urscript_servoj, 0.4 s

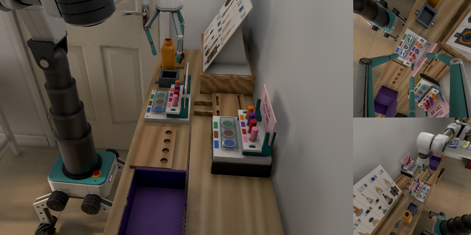R joints 98 39 -88 126 97 -92 86, 463 -71 1073, 2 0 -100, 100 3 2, 90, tips 0 -51 200, 44 26 199, -44 26 199. Torso joints 416. Base. Camera 572 -964 1486, -8 79 -61, 99 10 1
servoj([1.7039, 0.6770, -1.5280, 2.2003, 1.6982, -1.6094, 1.4979])
rq_move(124)
set_thumb([0.000, -0.051, 0.200])
set_index([0.044, 0.026, 0.199])
set_middle([-0.044, 0.026, 0.199])
set_torso([0.416])
set_base([0.000, 0.000, 0.0000])

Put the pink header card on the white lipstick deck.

halt
